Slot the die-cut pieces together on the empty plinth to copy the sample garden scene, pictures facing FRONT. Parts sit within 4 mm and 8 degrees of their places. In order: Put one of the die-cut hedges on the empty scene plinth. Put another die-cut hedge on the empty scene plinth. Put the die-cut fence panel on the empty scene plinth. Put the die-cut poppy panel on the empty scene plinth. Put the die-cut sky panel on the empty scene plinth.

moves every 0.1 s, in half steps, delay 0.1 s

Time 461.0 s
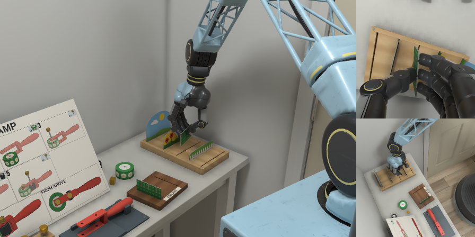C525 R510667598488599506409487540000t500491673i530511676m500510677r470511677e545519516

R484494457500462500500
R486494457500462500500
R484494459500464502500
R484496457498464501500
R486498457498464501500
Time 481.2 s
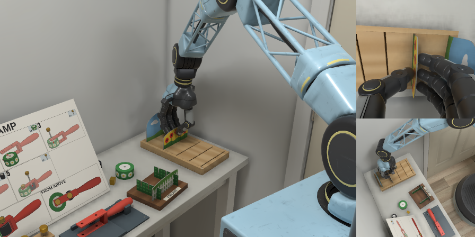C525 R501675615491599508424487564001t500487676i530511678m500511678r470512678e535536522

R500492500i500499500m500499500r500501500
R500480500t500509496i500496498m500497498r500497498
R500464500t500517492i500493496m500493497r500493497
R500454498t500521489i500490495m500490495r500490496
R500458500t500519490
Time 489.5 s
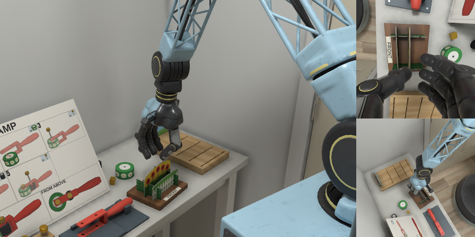C525 R487661552490599509419487557012t500481676i530516678m500516678r470516678e528498489

R499480603498504500500
R499488609500504500500
R496494608502504500500
R498498609502504500500
R497498609500504500500
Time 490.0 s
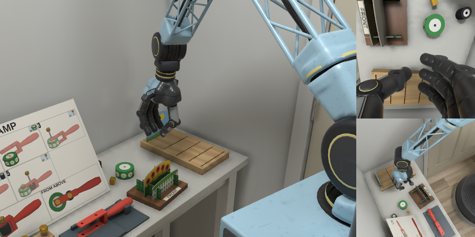C525 R487656580491599508421488560012t500481676i530516678m500516678r470516678e529506499

R499500609500504500500
R498502609502504500500
R498504609502504500500
R498504609502504500500
R497506602502504500500
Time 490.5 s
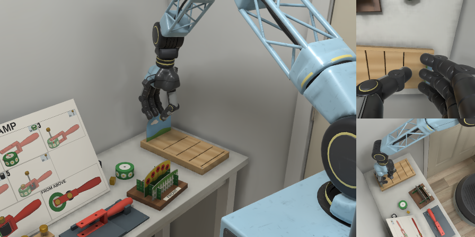C525 R487656609492599507423489563012t500481676i530516678m500516678r470516678e529524513

R498508590
R497510563501502502500
R499512539
R500506518
hold
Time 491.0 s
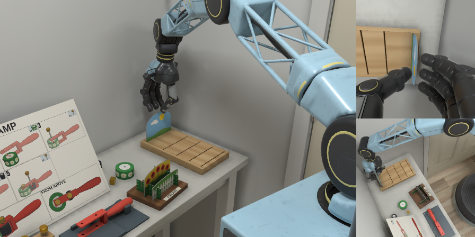C525 R487659627491599507424489564012t500481676i530516678m500516678r470516678e530544523

hold
hold
R498512501
R497522503500502500500
R497532503
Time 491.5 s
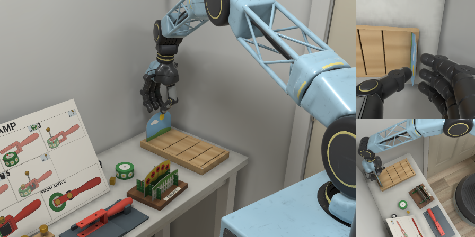C525 R486660628491599508424488564012t500481676i530516678m500516678r470516678e530545524

R500534500t500502500i500499500m500498500r500499500
R500528500m500499500r500499500
R500518500t500507498i500497499m500496499r500497499
Rt500502500i500498500m500499500r500498500
Rt500505498i500498499m500497499
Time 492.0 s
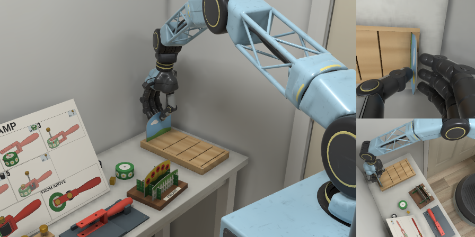C525 R486667628491599508425488565006t500484675i530515678m500514678r470515677e530550525

R500500500t500499501i500500501m500500501r500501501
Rt500501500i500499500m500499500r500499500
Rt500507498i500496499m500496499r500496499
Rt500501501i500498500m500497500r500497500
Rt500503501i500496500m500496500r500496500
Rt500497502i500497501m500501501r500496501
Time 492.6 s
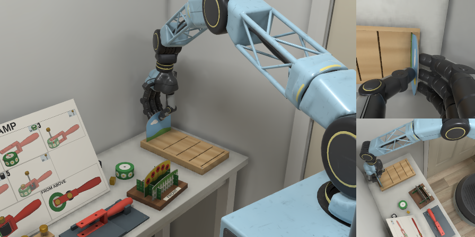C525 R486668628491599508425488565000t500488675i530512677m500511678r470512677e530550525

Rt500498500i500496500r500496500
Rt500504498i500499499m500498499r500499499
Rt500513495i500497498m500493498r500496498
Rt500520491i500494497m500489496r500493496
Rt500520490i500491496m500490496r500490496
